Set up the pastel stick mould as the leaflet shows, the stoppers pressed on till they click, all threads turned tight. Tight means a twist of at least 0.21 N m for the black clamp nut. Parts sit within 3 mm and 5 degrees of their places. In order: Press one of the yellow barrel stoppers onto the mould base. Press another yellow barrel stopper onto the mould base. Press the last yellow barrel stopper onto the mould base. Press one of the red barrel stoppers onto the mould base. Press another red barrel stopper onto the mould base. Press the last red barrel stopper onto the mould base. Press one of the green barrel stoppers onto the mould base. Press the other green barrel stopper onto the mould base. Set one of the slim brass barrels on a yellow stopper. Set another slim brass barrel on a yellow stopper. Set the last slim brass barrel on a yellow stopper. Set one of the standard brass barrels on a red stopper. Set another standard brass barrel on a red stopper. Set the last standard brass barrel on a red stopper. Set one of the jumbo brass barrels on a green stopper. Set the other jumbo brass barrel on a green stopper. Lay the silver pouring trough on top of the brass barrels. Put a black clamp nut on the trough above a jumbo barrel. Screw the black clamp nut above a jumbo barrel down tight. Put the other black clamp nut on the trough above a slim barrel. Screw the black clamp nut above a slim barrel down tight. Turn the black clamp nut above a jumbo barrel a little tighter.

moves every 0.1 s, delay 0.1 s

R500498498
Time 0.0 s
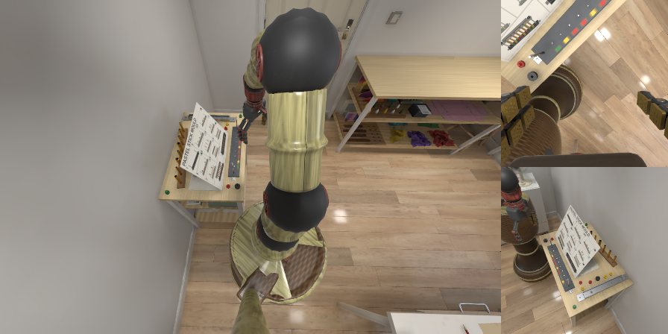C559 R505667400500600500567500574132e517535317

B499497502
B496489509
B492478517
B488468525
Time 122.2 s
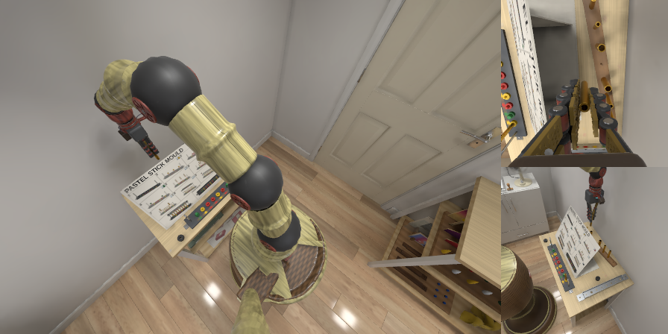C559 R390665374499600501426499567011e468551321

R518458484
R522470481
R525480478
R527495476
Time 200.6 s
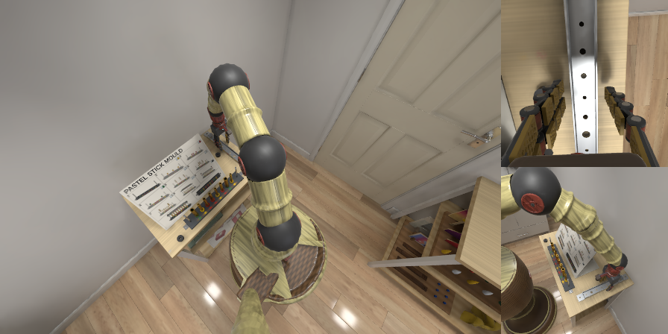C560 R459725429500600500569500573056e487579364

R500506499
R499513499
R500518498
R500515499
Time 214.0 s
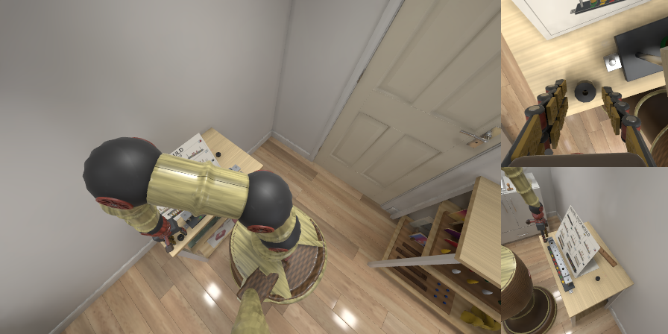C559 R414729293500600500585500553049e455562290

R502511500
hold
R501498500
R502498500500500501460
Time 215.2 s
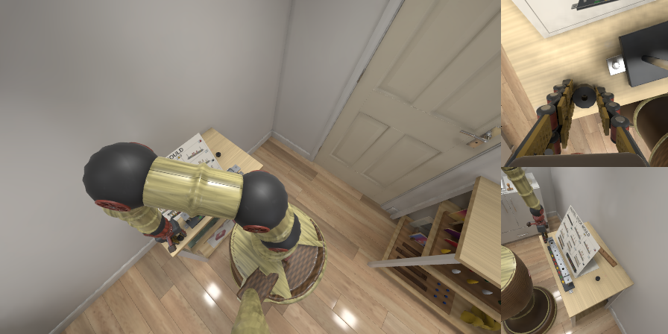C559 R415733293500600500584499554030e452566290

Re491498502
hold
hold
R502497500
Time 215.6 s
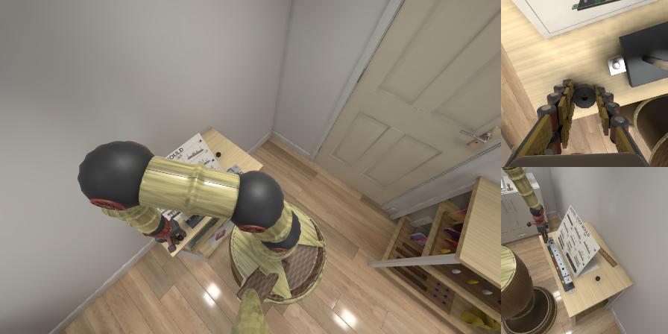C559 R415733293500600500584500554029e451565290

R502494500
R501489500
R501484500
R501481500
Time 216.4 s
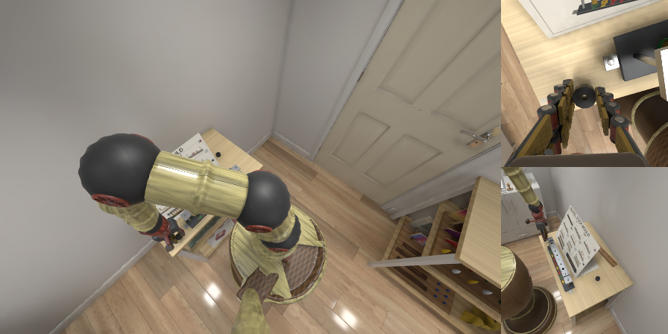C559 R415726294500600500584500554029e455560290

R501487502500507501500
R502475504500515501500
R502465508500523500500
R504463510500529499500
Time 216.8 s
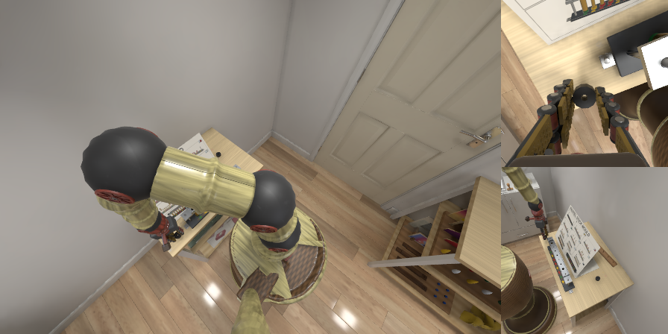C559 R415720295499600500591500542029e459557290

R503462511500531500500
R504463512500532500500
R506466515500532500500
R509469517500531499500
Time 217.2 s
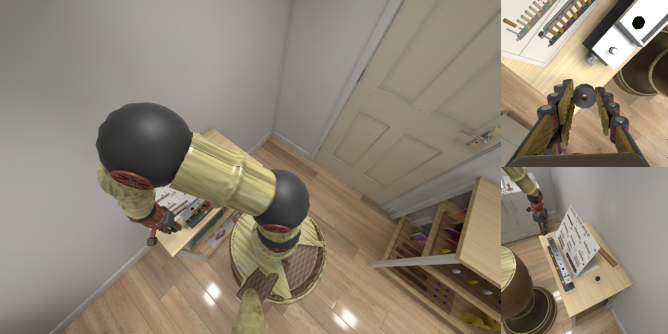C559 R416705299499600500600501499029e469548291

R512472520500531499500
R514474523500531499500
R515477523501529500500
R513480521501525500500
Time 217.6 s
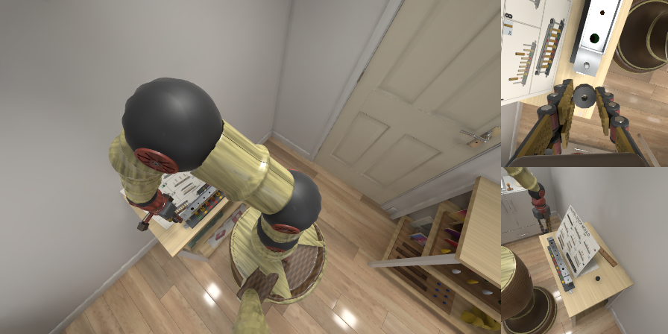C559 R420695308500600499590500456029e480541294

R511484517501520499500
R509489512500515499500
R505493507
R503496502501502500500
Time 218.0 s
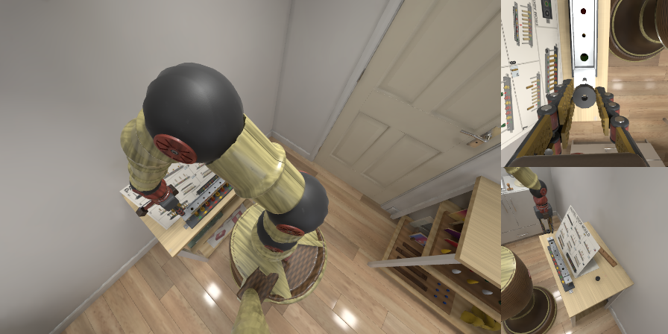C559 R424689314500600499575500434029e486538295

hold
R501499500500500500500
hold
hold
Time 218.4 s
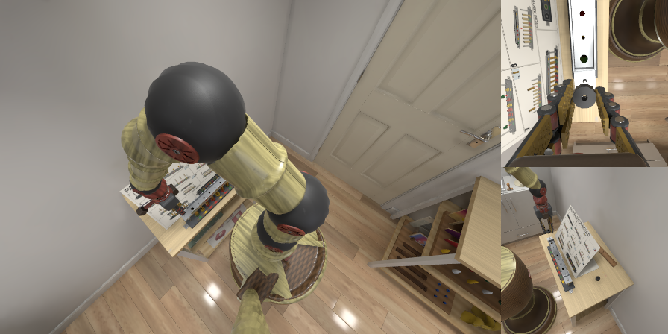C559 R424689314500600500574500433029e487538295

hold
R502498500
R503498500
R503498500
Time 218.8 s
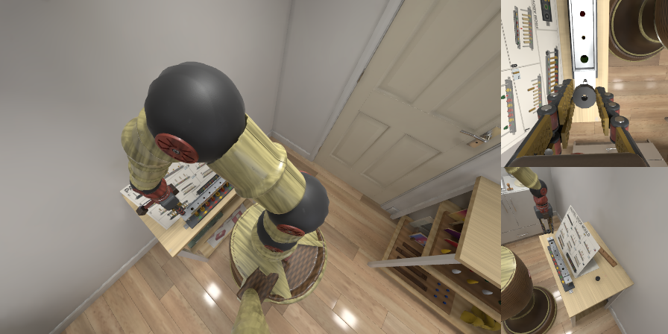C559 R424689314500600500574500433029e487538295

hold
hold
R500507499
R500516497
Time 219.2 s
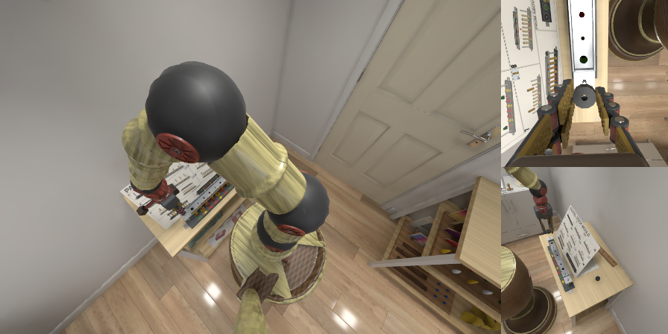C559 R424689314500600500574500433029e487538295

R501523497
R501522499
R502518500
R502511500
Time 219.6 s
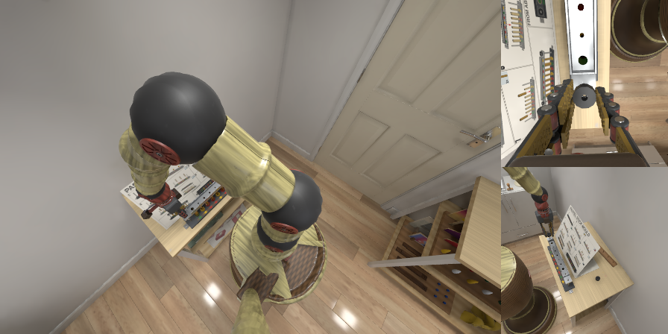C559 R424698314501600500574500433029e480542297

R502507500
R502505500
R501504500
R501503500
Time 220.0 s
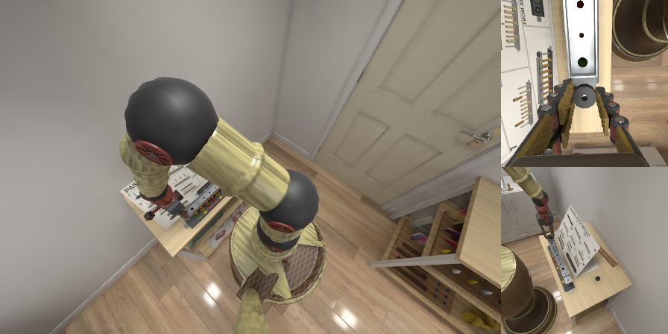C559 R424702314500600500574500433029e477544297

R501501500
hold
hold
R501501500
R501502500500500500512
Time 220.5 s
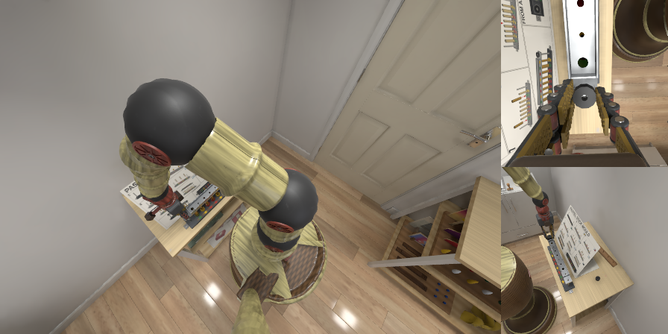C559 R424703314500600500574500433029e476545298

R502502500
hold
R502499500
hold
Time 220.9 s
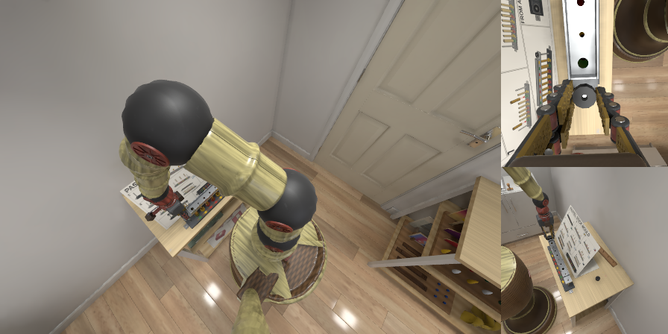C559 R424704314500600500574500433033e476545298

hold
R501497500
R501489500
R501482500501499500460
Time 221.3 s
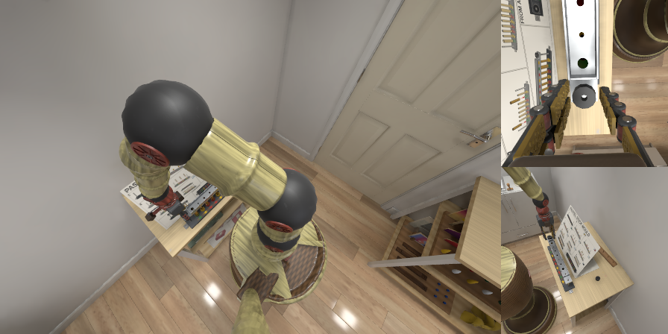C559 R424704314500600500574500433042e476545298

R502483500506495499500
R503490500512491498500
R503495499515489497500
R502497500515488496500
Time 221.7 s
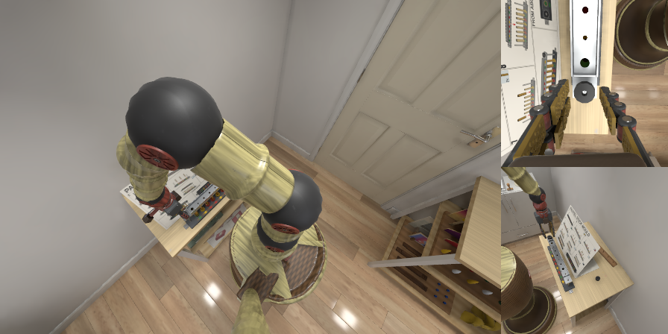C559 R424699313501600508579504438042e479542294

R501497500515488496500
R502498500515488497500
R502498500516488497500
R502499500515489497500
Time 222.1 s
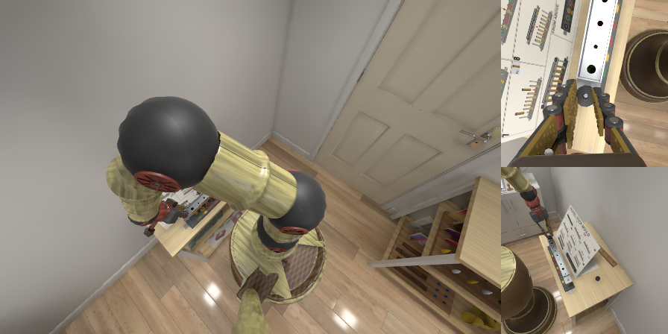C559 R425698314504596529588511454016e479544288

R501501500509492498500
R501504500
R502505501
R502504501
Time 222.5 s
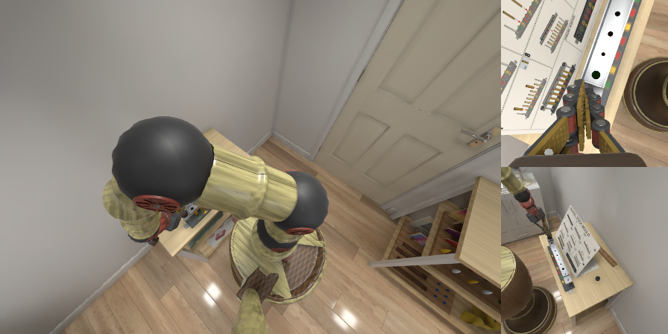C559 R425699314503590543593513466000e477547284

R497502504
R494502509
R497502514
R504502516
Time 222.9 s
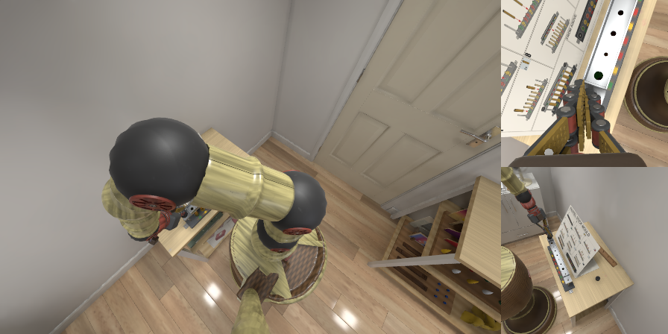C559 R423700315502591542593513466000e474548285

R512502513
R517502506
R519502497
R517502490
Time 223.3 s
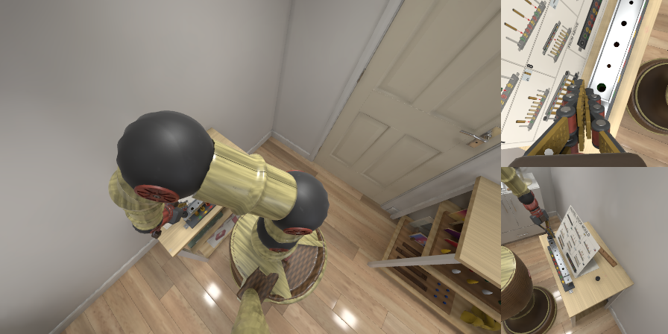C559 R426700320502591542593514466000e477547287

R509502485
R500502484
R492502488
R487502494
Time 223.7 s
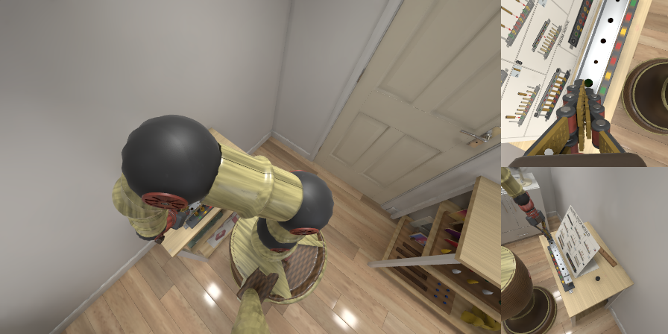C559 R428700315502590543593514466000e478547284

R486502503
R489502511500500500500
R497502516
R505502516
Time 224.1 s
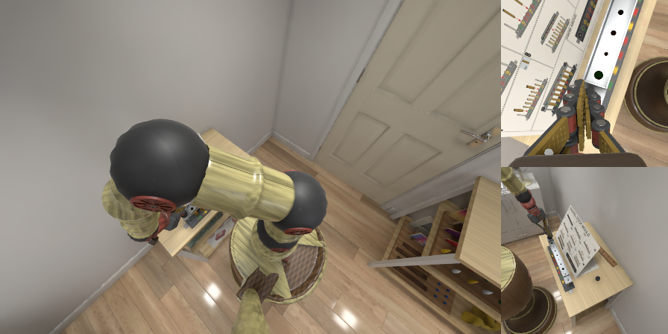C559 R423700315503590543593513466000e475548285

R513502512
R518502506
R519502497
R517502490
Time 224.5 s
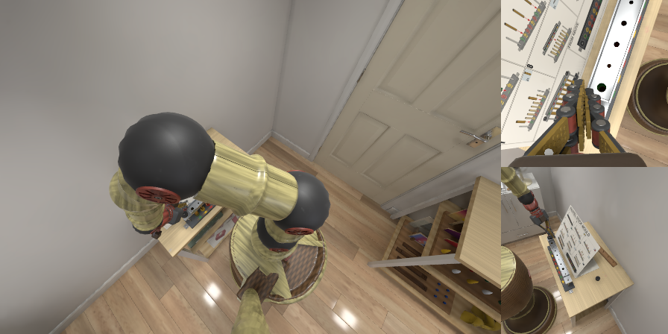C559 R426700319502591542593514466000e478547287

R509502485
R500502484
R491503488
R486503494
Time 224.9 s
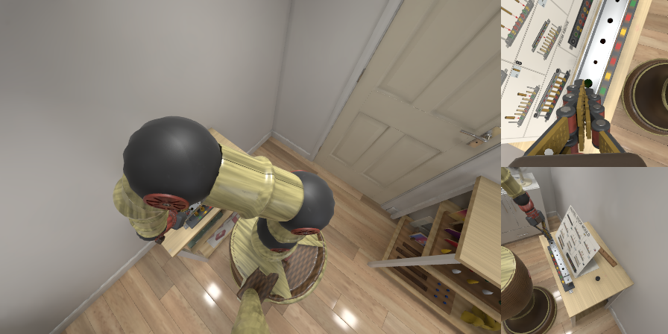C559 R428700315502590543593514466000e478547284

R486502503
R489502511
R497502515
R505502516
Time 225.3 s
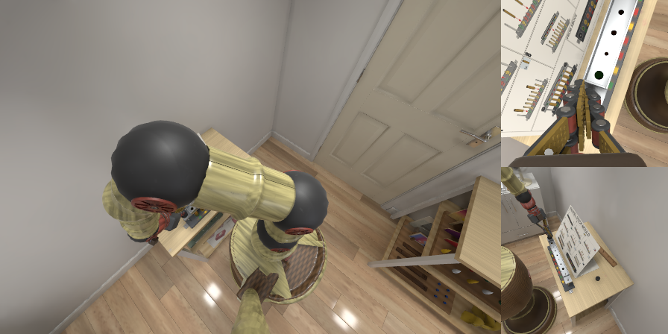C559 R423700315503590543593513466000e475548285

R513502512
R518502506
R519502498
R517503490
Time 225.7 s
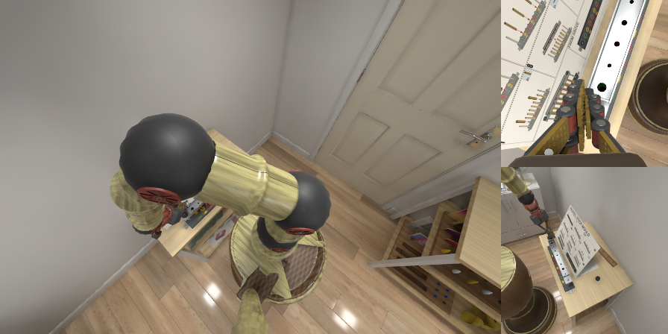C559 R426700319502591542593514466000e478548287

R509503485
R501503484
R492503488
R487503494
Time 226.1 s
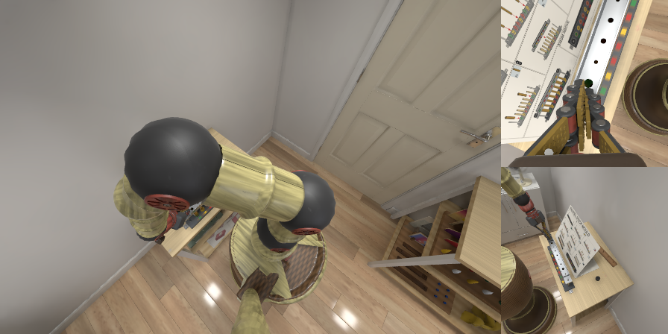C559 R428701315502590543593514466000e478548284

R487503503
R489502510
R497502515
R504502516
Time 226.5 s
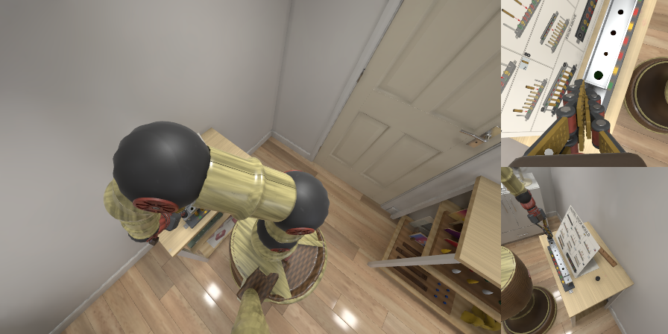C559 R423701315503590543593513466000e475549285

R512502513
R517502507
R515502503
hold
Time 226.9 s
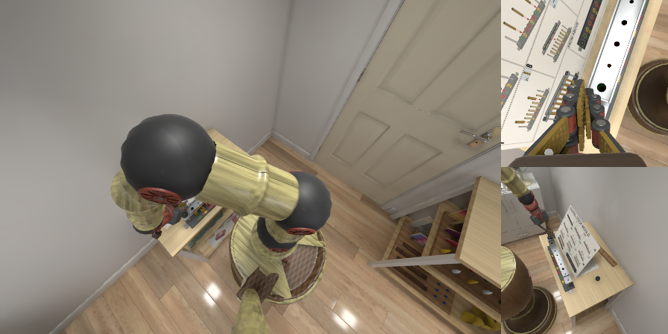C559 R426701320502591542593514466000e478548287

hold
hold
R508502495
R512502490
